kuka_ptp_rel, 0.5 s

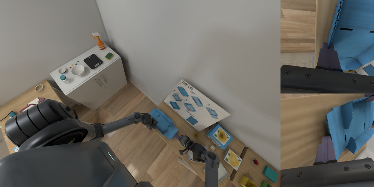R joints 19 27 -32 55 -65 -8 75, 415 -182 29, 0 64 -77, 0 77 64, 0. L joints -10 1 -20 85 -30 -53 -45, 345 -7 33, 17 -43 -89, 98 0 19, 2. Torso joints 727. Base. Camera 202 42 937, 29 28 -92, 71 -71 0

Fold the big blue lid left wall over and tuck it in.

R: PTP_REL {A1 -3.10, A2 0.71, A3 1.17, A4 14.43, A5 -0.85, A6 -8.92, A7 10.49}
R: GRIP(13.0)
L: PTP_REL {A1 3.35, A2 -3.68, A3 5.61, A4 -5.11, A5 -8.13, A6 -5.04, A7 3.62}
L: GRIP(0.0)
